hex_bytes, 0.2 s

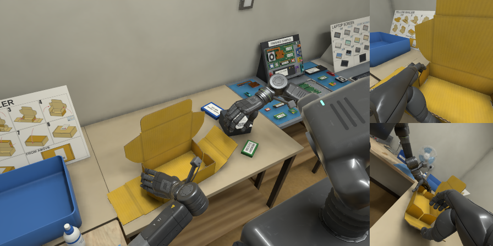R 215 625 709, -37 90 -22, -78 -43 -46, 57, tips 15 12 124, 21 84 125, 4 82 125, -12 84 122, -27 83 109. L -42 736 558, 9 75 66, 96 10 -25, 96, tips 15 36 106, 21 -130 108, 4 -131 108, -12 -131 105, -31 -124 84. Base. Camera 1566, 2 65 76, 100 -2 0

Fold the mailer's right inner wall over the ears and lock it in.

79E71B8627F28187CA7928008628017FF7CB7FF8007E38008007D480080080080080080080080080080000080080080080380A7F2800800800800800800800800800800800800
